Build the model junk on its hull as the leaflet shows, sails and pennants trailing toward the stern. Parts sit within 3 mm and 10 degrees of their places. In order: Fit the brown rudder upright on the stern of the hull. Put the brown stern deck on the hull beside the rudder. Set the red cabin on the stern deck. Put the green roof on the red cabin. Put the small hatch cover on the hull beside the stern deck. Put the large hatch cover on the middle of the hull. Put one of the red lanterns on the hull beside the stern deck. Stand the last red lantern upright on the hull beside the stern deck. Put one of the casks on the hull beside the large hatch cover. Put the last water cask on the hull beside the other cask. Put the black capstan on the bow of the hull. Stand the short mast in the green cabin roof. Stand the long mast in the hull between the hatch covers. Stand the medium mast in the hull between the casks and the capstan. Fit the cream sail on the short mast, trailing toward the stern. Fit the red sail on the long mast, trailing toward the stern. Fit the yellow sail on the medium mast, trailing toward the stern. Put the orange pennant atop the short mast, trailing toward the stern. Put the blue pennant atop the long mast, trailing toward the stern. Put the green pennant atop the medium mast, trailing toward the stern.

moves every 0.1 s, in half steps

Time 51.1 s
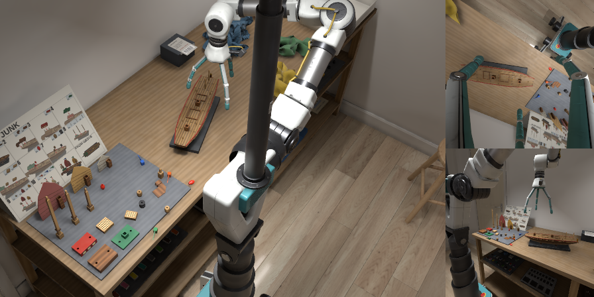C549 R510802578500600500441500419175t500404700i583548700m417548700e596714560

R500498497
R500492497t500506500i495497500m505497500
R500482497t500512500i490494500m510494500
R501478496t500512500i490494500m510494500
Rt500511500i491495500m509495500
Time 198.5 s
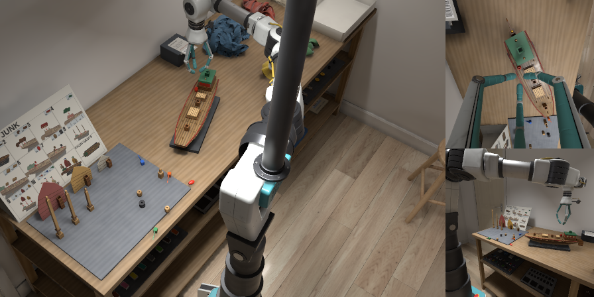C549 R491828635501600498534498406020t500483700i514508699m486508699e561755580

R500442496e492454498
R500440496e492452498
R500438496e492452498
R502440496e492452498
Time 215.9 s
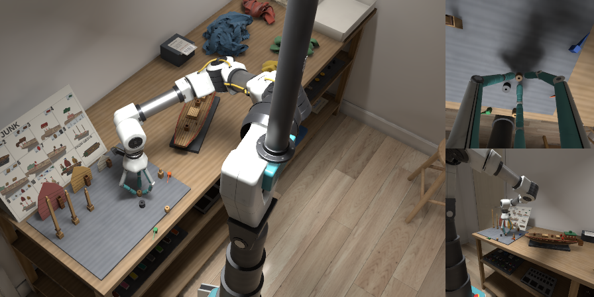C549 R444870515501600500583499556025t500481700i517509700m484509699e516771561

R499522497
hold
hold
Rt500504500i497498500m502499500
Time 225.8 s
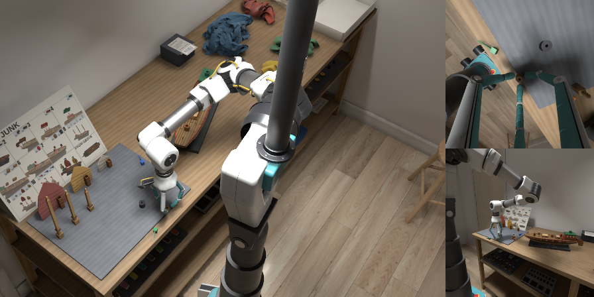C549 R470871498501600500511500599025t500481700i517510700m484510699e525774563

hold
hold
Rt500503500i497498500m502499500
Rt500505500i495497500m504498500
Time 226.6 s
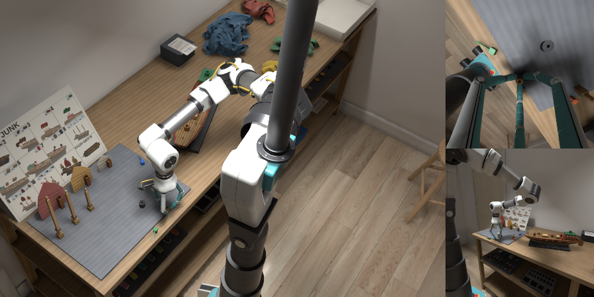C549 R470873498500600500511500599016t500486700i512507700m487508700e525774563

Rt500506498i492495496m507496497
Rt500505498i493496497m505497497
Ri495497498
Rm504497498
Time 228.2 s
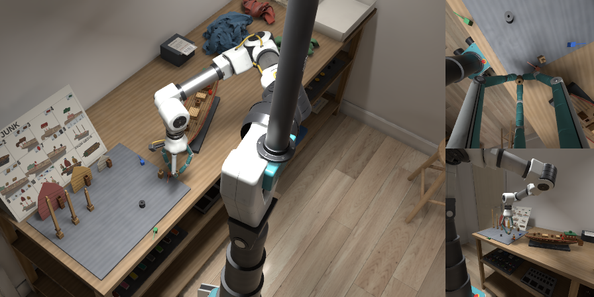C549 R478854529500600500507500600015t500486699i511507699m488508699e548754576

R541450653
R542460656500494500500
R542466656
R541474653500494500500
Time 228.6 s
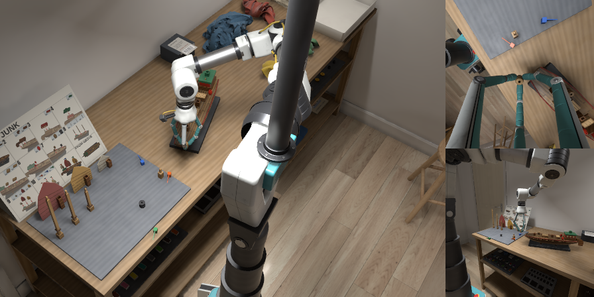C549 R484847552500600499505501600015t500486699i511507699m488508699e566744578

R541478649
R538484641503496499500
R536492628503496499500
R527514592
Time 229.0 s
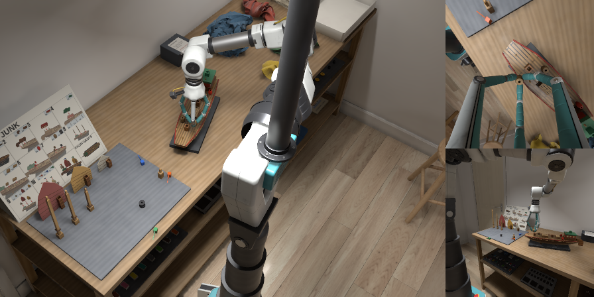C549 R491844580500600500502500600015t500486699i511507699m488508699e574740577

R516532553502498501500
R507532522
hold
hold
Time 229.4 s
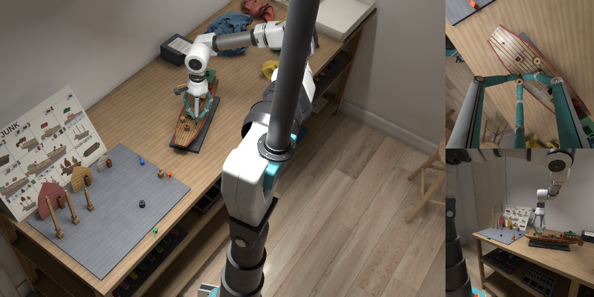C549 R493849587500600500501500600015t500486699i511507699m488508699e575741577

hold
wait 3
R500498496
R496500495
R496502495
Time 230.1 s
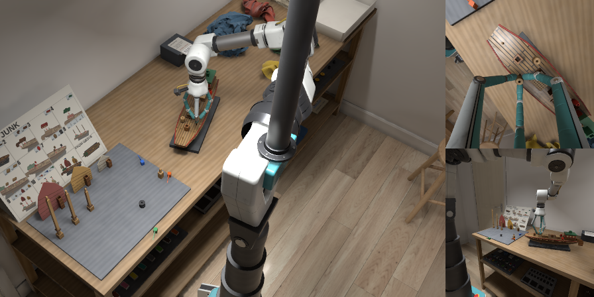C549 R493849587500600500501500600015t500486699i511507699m488508699e574741577

hold
R499502497
R501504498
R502508496e495496502
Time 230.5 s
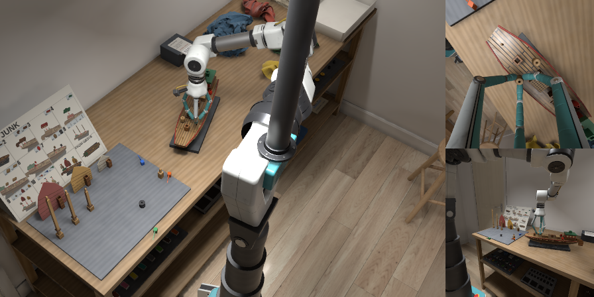C549 R493850587500600500501500600015t500486699i511507699m488508699e574741577

R502512496e495498502
R501512498
R501512498
R502512496
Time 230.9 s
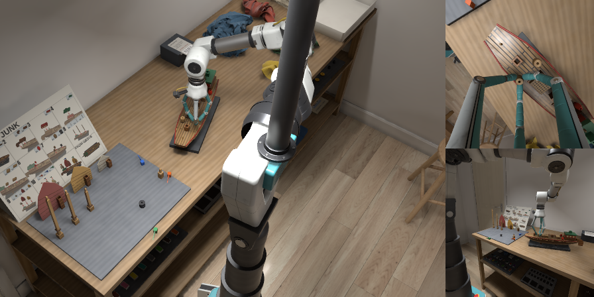C549 R492853587500600500501500600015t500486699i511507699m488508699e573741578

R502512496
R500510496
R500506496
hold
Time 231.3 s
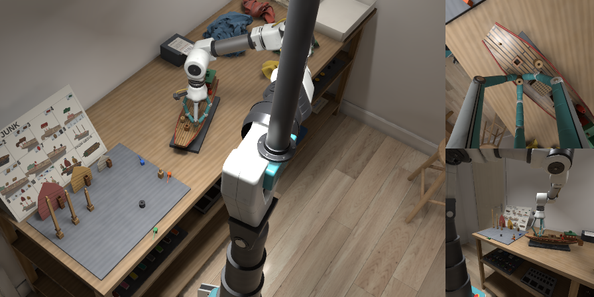C549 R493855587500600500501500600015t500486699i511507699m488508699e572742578

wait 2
Rt500503499i496497498m504497498
Rt500501500i499499500m501499500
Rt500499500i501500500m499500500
Rt500498500i501501500m499501500
Rt500498500i502501500m498501500
Rt500498500
Ri502501500
Rt500499500i502501500
Rt500499500
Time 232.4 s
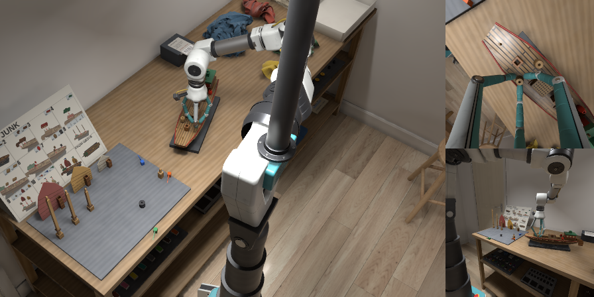C549 R493855587500600500501500600022t500483699i515509700m485509699e572742578

Rm499500500
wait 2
R501472498t500499500
R500446496
R493418483
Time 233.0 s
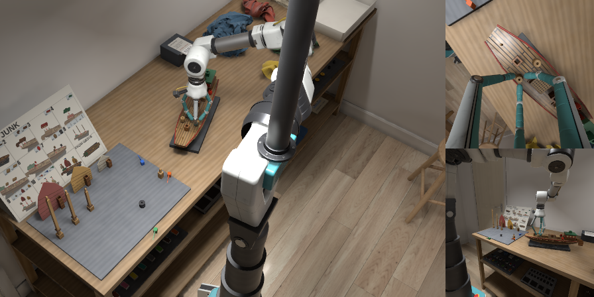C549 R492850587500600500501500600024t500481699i516509700m484509699e573741578

R485410463
R466430431500498500500
R450460400t500498500i503501499m498501500
R434488374500496500500i503501499
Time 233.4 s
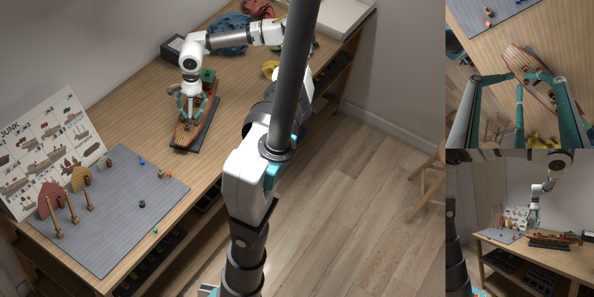C549 R488840578499600500500500600025t500481699i516509699m484509699e572739578

R425504361500496500500i502501500
R423514355500496500500
R424522354500496500500e395538498
R424528354e388546490
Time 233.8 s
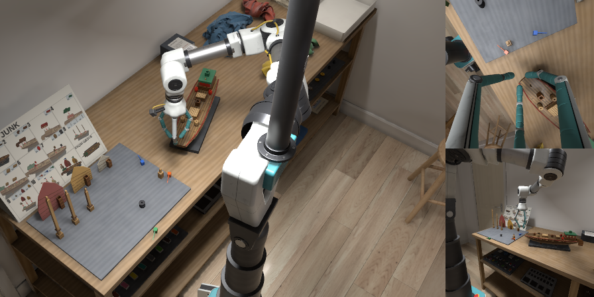C549 R473843552500600500498500600028t500480699i518510699m482510699e557746579

R424534354500496500500e381548482
R426544355
R428550360500496500500
R429552365
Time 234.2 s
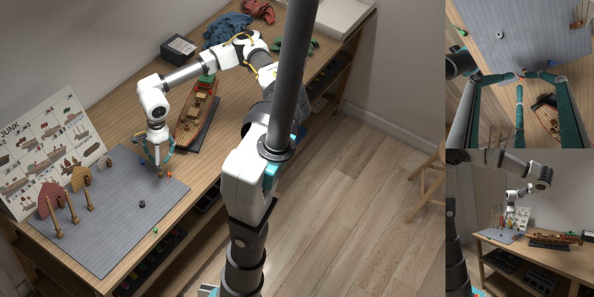C549 R460851528500600500496500600028t500479699i518510699m482510699e535755574

R433552372499496502500
R438552379499496502500
R444550389
R459550417
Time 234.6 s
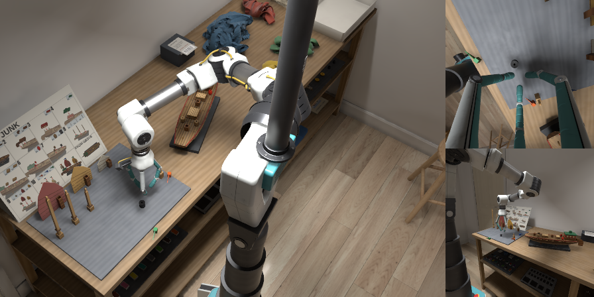C549 R451859510500600500494500600028t500479699i518510699m482510699e517764565

R475550447
R490536475
hold
hold
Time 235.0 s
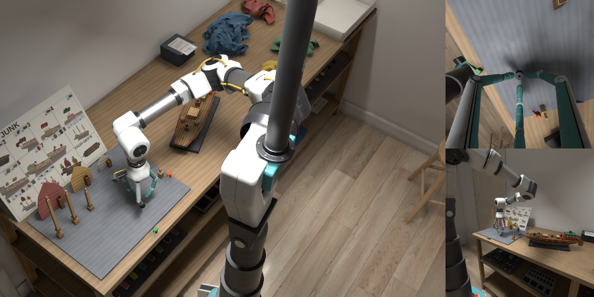C549 R447866504500600500494500600028t500479699i518510699m482510699e512769560

R501500498
hold
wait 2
R502514496501498498500
R502530496
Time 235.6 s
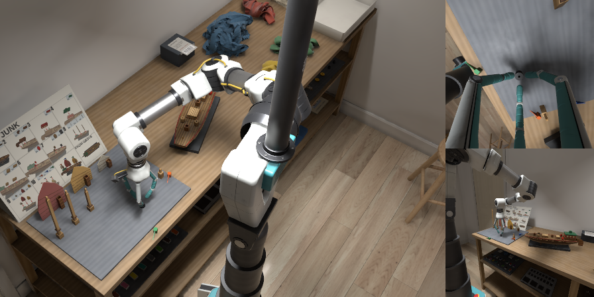C549 R447867504500600500493500600028t500479699i518510699m482510699e512769560

R501540494
R500536496
R501524498
hold
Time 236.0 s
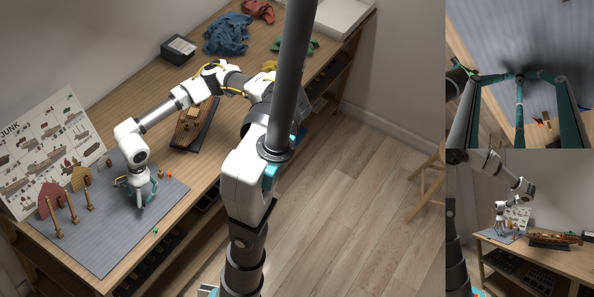C549 R448873504500600500493500600028t500479699i518510699m482510699e512772558

hold
Rt500502500i498499500m502499500
Rt500504500i496498500m504498500
Ri496498500m504498500
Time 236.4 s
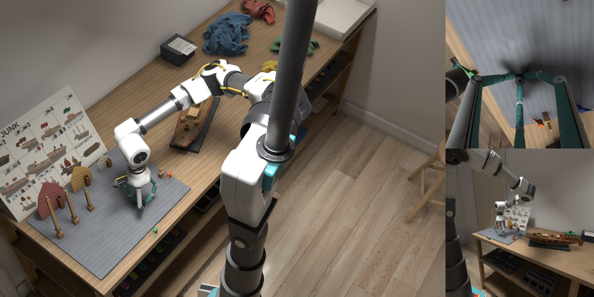C549 R448873504500600500493500600022t500483699i516509699m485509699e512772558

Rt500504500i496498500m504498500
Rt500504500i496498500m504498500
Rt500504500i496498500m504498500
Rt500502499i496498498m504498498
Rt500504498i493496497m507496497
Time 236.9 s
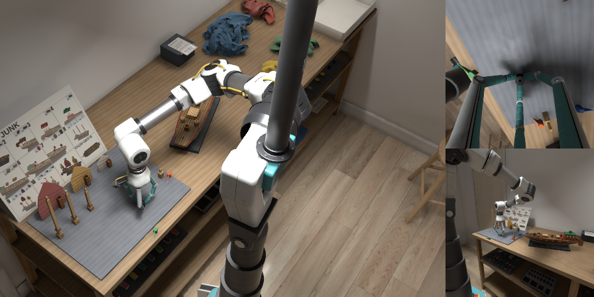C549 R448873504500600500493500600017t500485699i513508700m487507699e512772558

hold
hold
R502474501
R506450510
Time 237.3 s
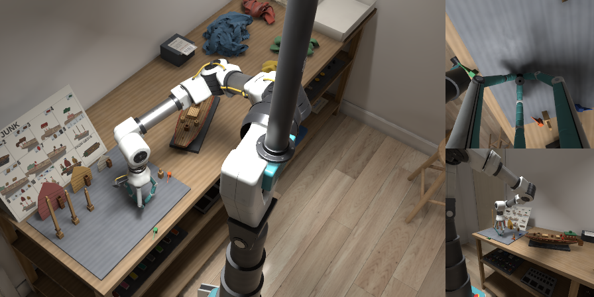C549 R448871504500600500493500600017t500485699i513508699m488507699e512772558

R521432538500498500500
R537428568500496500500
R551428593500496500500
R559428609500494500500
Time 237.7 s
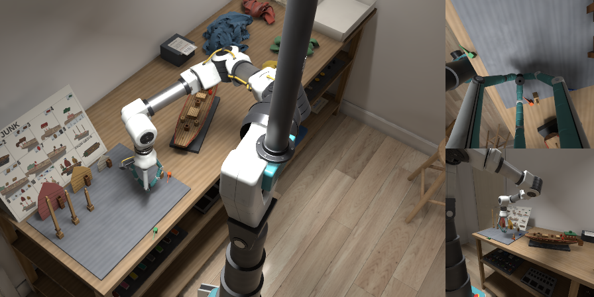C549 R452861513500600500491500600017t500485699i513508699m488507699e520764566

R563430619
R566434626501494498500
R568442631501494498500
R571450633501494498500
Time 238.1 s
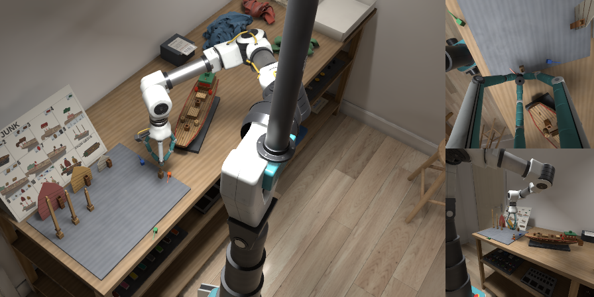C549 R465849538500600500487500599017t500485699i513508699m488507699e539754575

R570462632500494500500
R568470631500494500500
R564480625
R559490613501496498500
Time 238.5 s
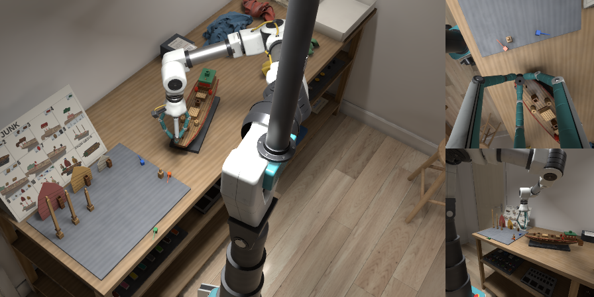C549 R475845558500600500485500599017t500485699i513508699m488507699e557746579

R542512580501496498500
R527530545
R512530517e504500500
hold
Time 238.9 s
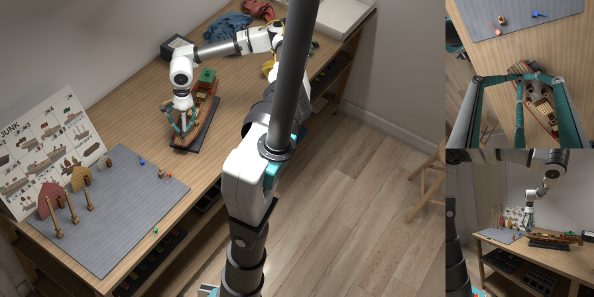C549 R481849569500600500483500599017t500485699i513508699m488507699e563745578

hold
hold
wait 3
R502500496
R502502496501500503500
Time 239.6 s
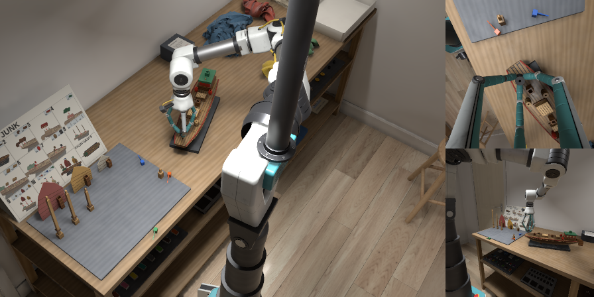C549 R481849569500600500483500599017t500485699i513508699m488507699e563744579

R502506496
R503510499
R503512499
R501512498
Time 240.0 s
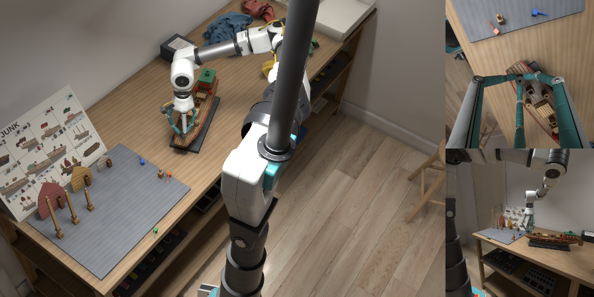C549 R481851569499600500483499599017t500485699i513508699m488507699e563745578

R500512496i494495498
R500512496
R502512496
R501512498
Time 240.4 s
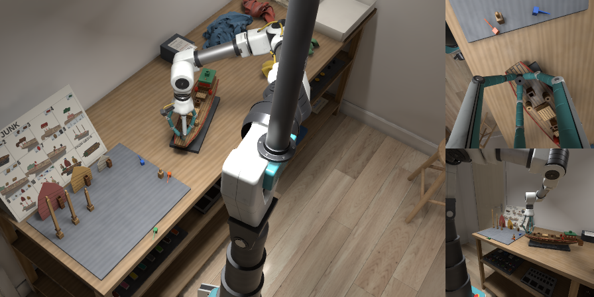C549 R481853569499600500483499599016t500485699i513507699m488507699e562746578

R501512498
R501510498
hold
hold
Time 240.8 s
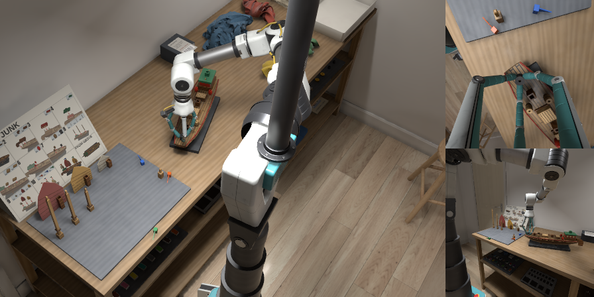C549 R481856569499600501483499599016t500485699i513507699m488507699e562746578

R500500496i493497498m505498498
Rt500502499i497499499m502499499
Rt500499500i501500500m499500500
Ri501500500m499500500
Rt500498500i502500500m499501500
Rt500497500i502501500m498501500
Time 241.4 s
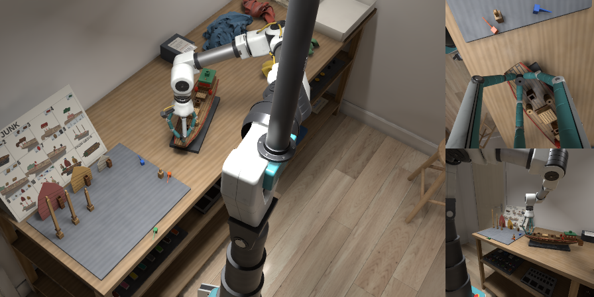C549 R481856569499600501483499599020t500484699i515508700m486508699e562747578

hold
Ri502502500m498501500
Rm498501500
Rt500499501
hold
hold
Rm500501500
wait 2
R502472496
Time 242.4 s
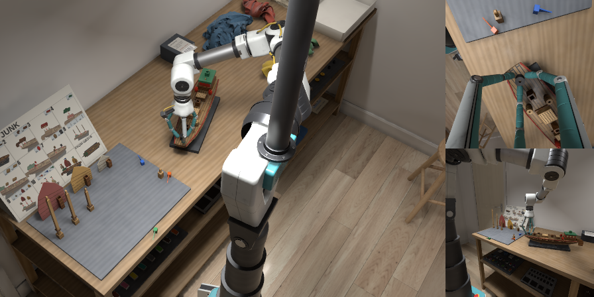C549 R481856569499600501483499599027t500480700i518510700m483510699e562747578

R497448492
R477428475500502500500
R454428454500504500500
R424438430500506500500
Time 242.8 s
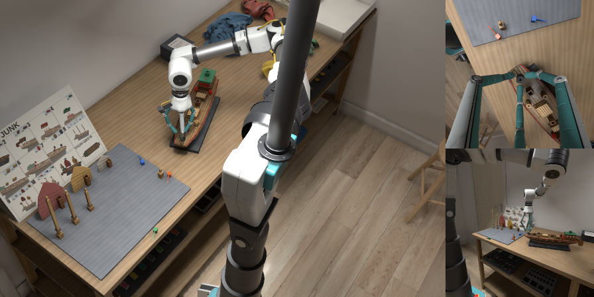C549 R479848567499600500484499599027t500480700i518510700m483510699e561744579

R404448411501508498500t500503500i497499500m501499500
R389456396501510498500t500504499i496498499m503498499
R383460391500512500500t500506498i493496498m507496498e371518484
R378464386500512500500t500501500i499500500m499500500e364514476
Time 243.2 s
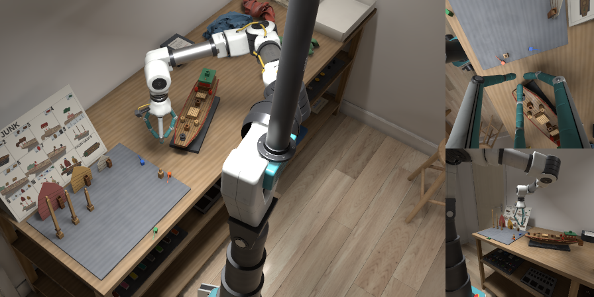C549 R460839550499600501489499599018t500485699i513507699m487508698e542748577

R379468385500512500500t500503499i496498499m502498499
R377474384500510500500t500498501i502501501m498501502
R377482384500510500500i502501501
R376488383500510500500
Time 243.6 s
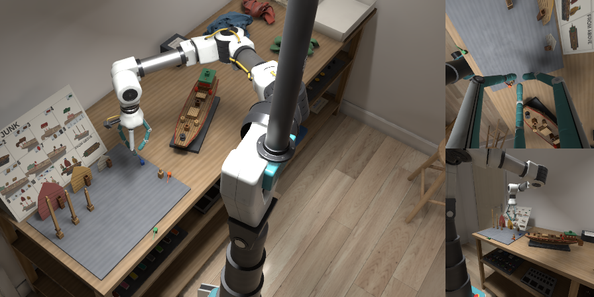C549 R439835531500600500496500600019t500484699i513508699m486508699e517750570

R377494384499512502500
R381498386499512502500
R385502390501510503500
R391504397501510503500
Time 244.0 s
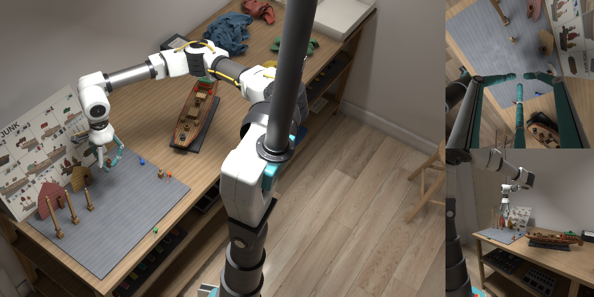C549 R418835512500600500503500600020t500484699i514508699m485508700e495753556

R401508407501508503500
R426520429501506503500
R454532454501504503500
R479528476
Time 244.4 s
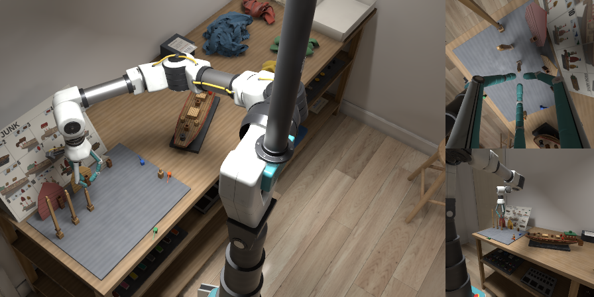C549 R404838499500600500507500600020t500484699i514508699m485508700e482754541

hold
hold
hold
hold
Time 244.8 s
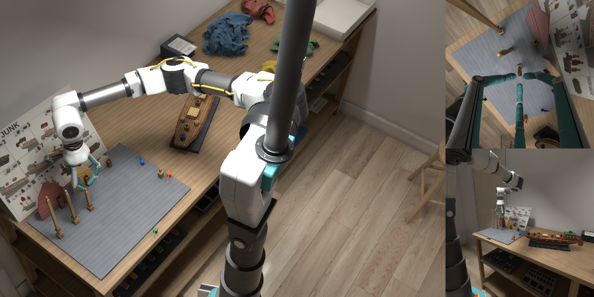C549 R403840498499600500507500600020t500484699i514508699m485508700e481755540

hold
hold
R501520498501504498500
R504540497501508498500
R504558497
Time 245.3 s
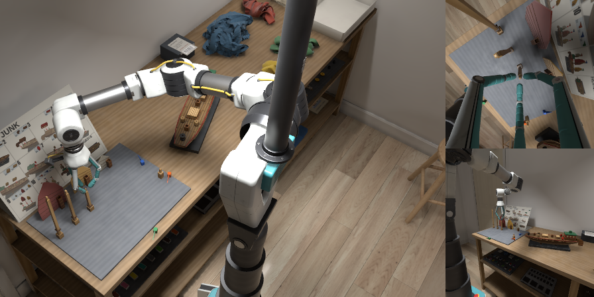C549 R403844498500600500509500600020t500484699i514508699m485508700e481757539

R501562498
R503560499
R502554496
R502534496
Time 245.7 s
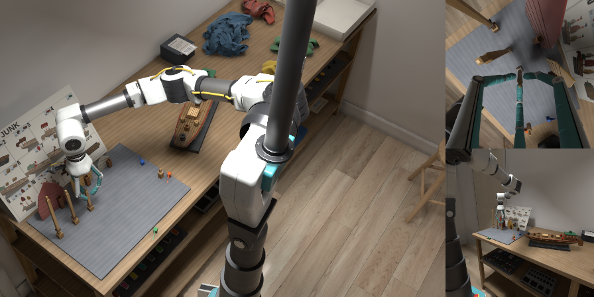C549 R403854498500600500511500599020t500484699i514508699m485508700e481761537

hold
hold
Rt500502500i498499500m503498500
Rt500505500i496498500m505497500
Ri496497500m505497500
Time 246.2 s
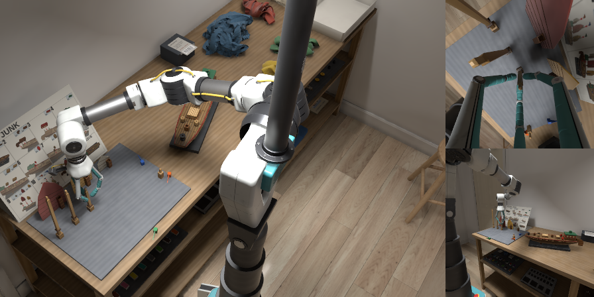C549 R403856498500600500510500599017t500485699i513508699m487507700e481762536

Rt500505500i496497500m505497500
Rt500505500i496498500m505497500
Rt500501500i499500500m502499499
Rt500504498i494496497m507496497
